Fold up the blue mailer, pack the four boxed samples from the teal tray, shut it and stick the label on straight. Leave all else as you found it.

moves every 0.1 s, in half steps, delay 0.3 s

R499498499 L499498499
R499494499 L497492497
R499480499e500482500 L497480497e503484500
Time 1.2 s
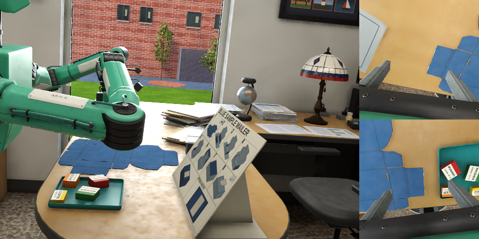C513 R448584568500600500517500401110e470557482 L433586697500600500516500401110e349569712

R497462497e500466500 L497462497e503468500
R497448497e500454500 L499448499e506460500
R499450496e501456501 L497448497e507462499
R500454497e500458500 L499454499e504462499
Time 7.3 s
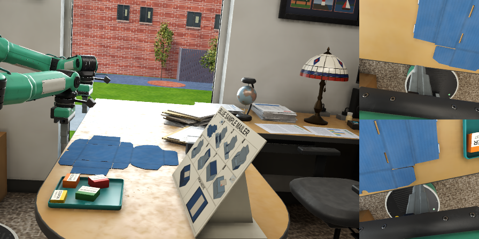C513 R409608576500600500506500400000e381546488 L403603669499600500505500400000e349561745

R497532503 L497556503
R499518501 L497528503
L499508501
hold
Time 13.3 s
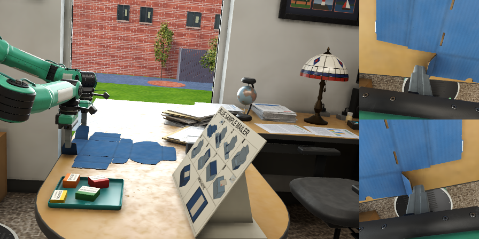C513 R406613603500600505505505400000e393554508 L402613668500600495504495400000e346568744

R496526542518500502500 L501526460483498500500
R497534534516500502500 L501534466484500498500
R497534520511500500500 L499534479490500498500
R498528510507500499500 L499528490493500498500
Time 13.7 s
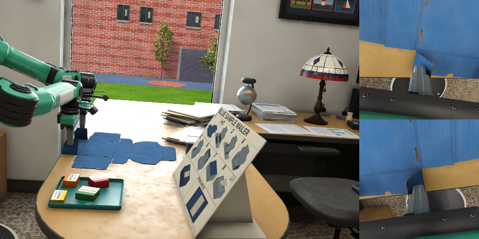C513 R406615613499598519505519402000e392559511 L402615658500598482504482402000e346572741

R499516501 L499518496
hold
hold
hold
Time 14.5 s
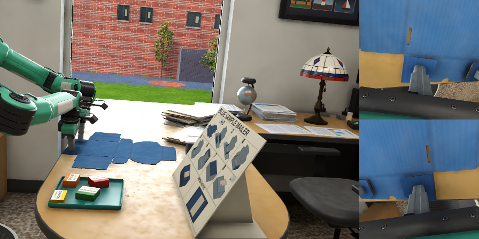C513 R405621616499597526505526404000e391563511 L402622654501597474504474403000e344576741

R500468492494500500500 L498470510506500500500
R500440480489500500500 L497438520513500502500e521462505
R501424466480500500500 L497422534520500500500e527446508
R501428452475500500500 L498426547525500500500
R507446438473500498500 L502446562527500502500
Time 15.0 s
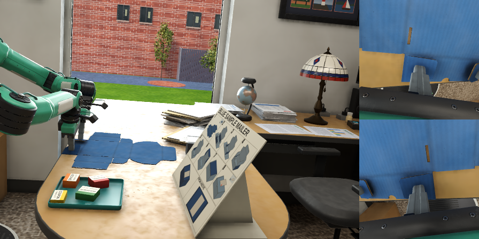C513 R406617615499597523505523403000e392559510 L402618655501597477504477403000e345573741

R520468428476500498500 L514468572524500502500
R556490437483500500500 L551488567517500500500
R597502453489500500500 L591500554511500500500
R619510468 L614508540
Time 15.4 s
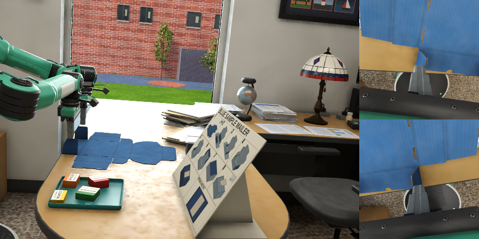C513 R407605604500600507505507400000e394550508 L403605666500600494504494400000e348563744

R623512475 L621512533
R622512479 L620512532e549486450
R619514482 L617512529e552482444
R602524485 L599524524
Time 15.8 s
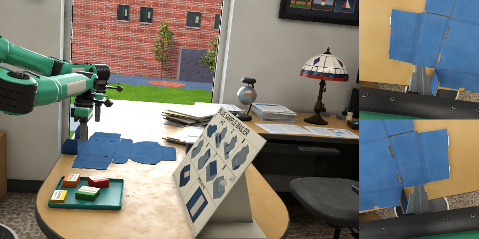C513 R427605595499600500505500400000e395548509 L422606677499600501504501400000e355560739

R578538489 L576540518
R543546495 L544548511
R514544500 L514544503
R500528500 L499528499
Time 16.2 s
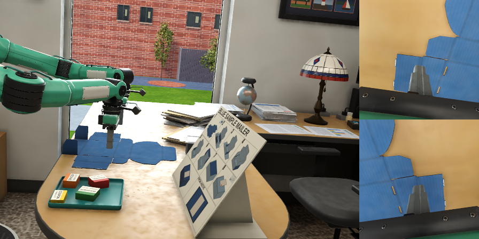C513 R450610592499600500505500400000e397549516 L444610683499600500504500400000e364558728

L497510500
hold
hold
R497512503 L499512496
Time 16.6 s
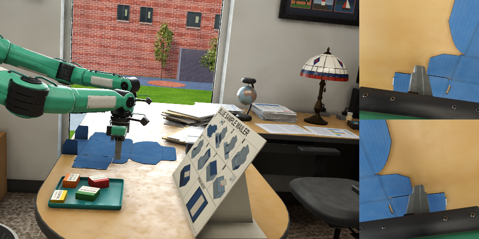C513 R454617591499600500505500400000e397552517 L448618684499600501504501400000e365561726

R496526501 L499524493
R496530501 L499528493
R497522503 L499522496
R497512508 L499512493
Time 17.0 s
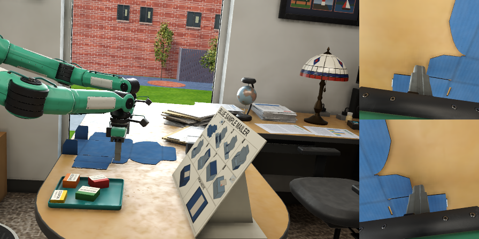C513 R453620591500600500505500400000e397553518 L448620683500600501504501400000e365562725

R497502511 L497504489
R498498513 L499498487
R498496510 L499496490
R498492507 L499490493
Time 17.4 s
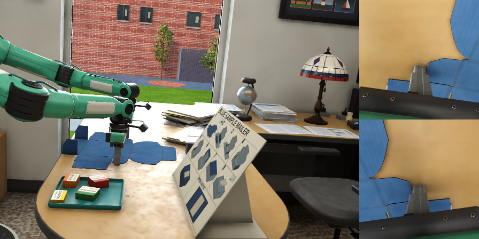C513 R453623593500600500505500400000e397555519 L448624682500600501504501400000e365564724

R497484508 L499484493
R497478508 L497480491
R497478508 L499478490497502500500
R497478511 L499476487
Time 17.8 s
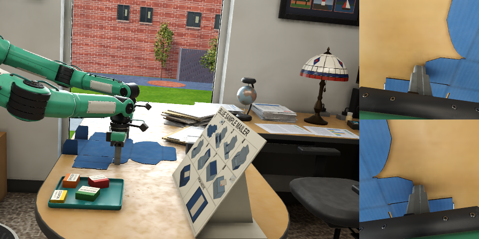C513 R454622593500600499505499400000e398554520 L448623681500600501505501400000e365563723

R497476511 L499476487
R498472516 L497476483e510484493
R497476514 L497478486e509486494
R499490493 L498492507
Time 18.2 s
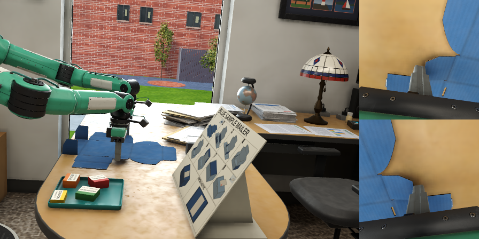C513 R453618594500600499505499400000e398552520 L448618680500600501504501400000e366562724

R499508470 L497508531
R499510470 L497508531
hold
L497498500
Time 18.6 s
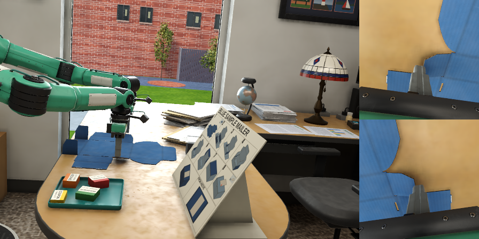C513 R454616593500600500505500400000e398551518 L448617682499600501504501400000e365560725

hold
R499500499 L499500501
R500510500 L499510499
R499522501 L500522497
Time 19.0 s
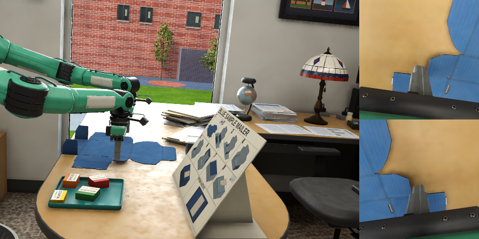C513 R453617591500600500505500400000e397552517 L448617683500600500504500400000e365560726

R499526504 L499528496
R497522506 L499522496
R497510511 L497510489
R496500515 L497498483
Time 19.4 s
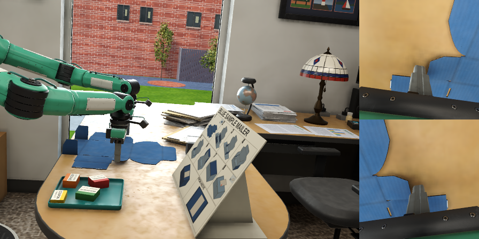C513 R454621591500600500505500400000e397553518 L448621683500600500504500400000e365562725

R497484514 L499486484
R498474510 L499474490
R498468516 L499468484
R497470520 L499468479
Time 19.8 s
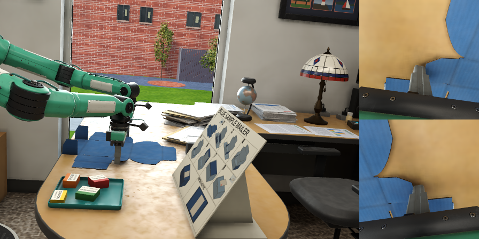C513 R453622594500600500505500400000e398554520 L448622681500600500504501400000e365563724

R497472528 L499472470
R497476537 L499476465
R496480545506498500500 L499482456493500498500
R496488551513498502500 L501490449486500500500
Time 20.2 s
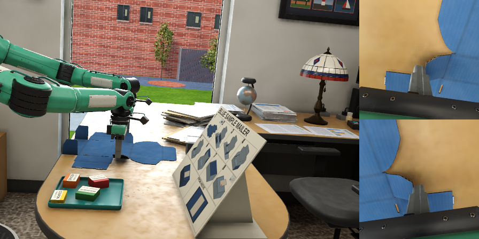C513 R453616596500600500505500400000e399551521 L449616678500600501504501400000e367561723

R496496551518500502500 L501498449483500500500
R495494549520500500500 L501496449482500498500e504506485
R494502548520500500500 L498502449480500500500
R495514549520500500500 L498512452480500500500
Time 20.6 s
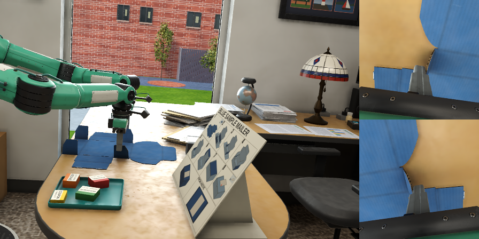C513 R453613606499600507505507400000e400552526 L449613669500600494504494400000e368561719

R496526542520500500500 L499526459482500498500
R497534534517500500500 L501534466484500498500
R497532520 L499534479489500500500
R498528510506500500500 L497530489
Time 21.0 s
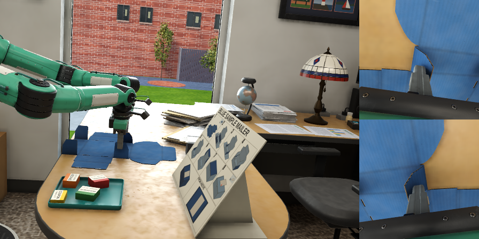C513 R452615616498598521505521402000e400556528 L449616659500598480504480402000e368565717

R500516503 L499516499497500500500
L499506501499500499500
hold
hold
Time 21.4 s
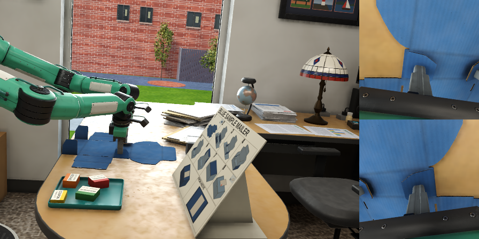C513 R452621619498597526505526404000e399560529 L450622656500597474504474403000e367568715

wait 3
R497494497 L497494503
R499468490494500500500 L497468511506500500500
R499438482487500498500 L497438520514500500500
R499422467480500497500 L497422534520500500500
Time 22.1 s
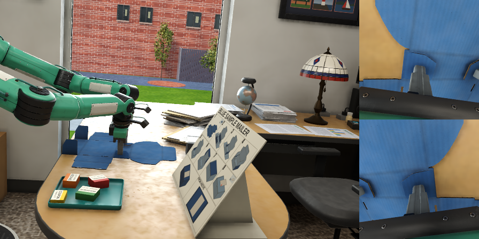C513 R452621618498597526505526404000e399560529 L450622656501597474503474403000e367569715

R498426452476500498500 L495424544525500500500
R500448439475500500500 L495444558525500500500e510452516
R495470432477500500500 L490468568521500502500
R479488420483500500500 L472490580516500502500
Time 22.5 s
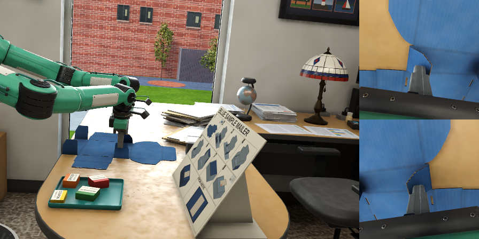C513 R452609613499599516505516401000e401551527 L449610661501599485504485401000e369561718

R456498412489500500500 L450500587511500500500
R439506408 L434506587
R434510411 L427510582
R432514415 L427514579e435504577
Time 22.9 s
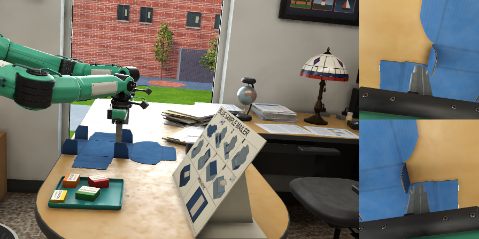C513 R450604598500600502505502400000e398546516 L445605676500600499504499400000e364557728

R435520421 L431520575
R449532438e460504441 L445530559
R464542457 L461544540
R481546477 L481546521
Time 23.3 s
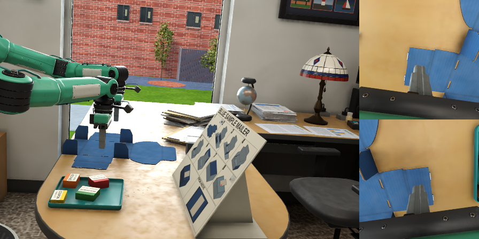C513 R437607580500600500505500400000e388547497 L431607693501600500504500400000e350558745

R493540493 L491540508
R497524500 L499522501
hold
hold
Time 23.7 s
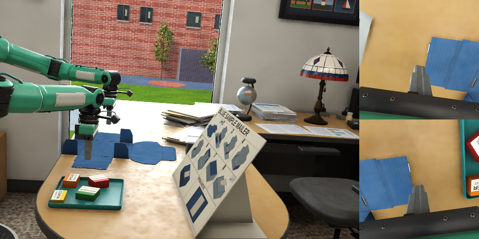C513 R431615572500600500505500400000e384549492 L424616700500600500504500400000e344561749

L499496499
R500498500
hold
L499498499
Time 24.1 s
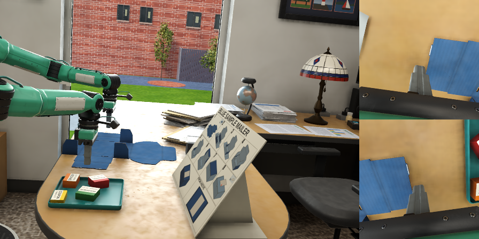C513 R431617572500600500505500400000e384550492 L424618701500600500504500400000e344562749

hold
L499498499
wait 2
R499512501 L500514500
R499526501 L501528499
R499532501 L500532497501500501500
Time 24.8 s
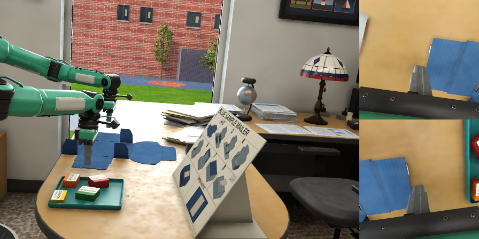C513 R431617572500600500505500400000e384550492 L424618700500600500504500400000e344562749

R500524503 L500524497
R498512510 L497512491
R497502514500500500500 L497502486
R498500516 L499500484
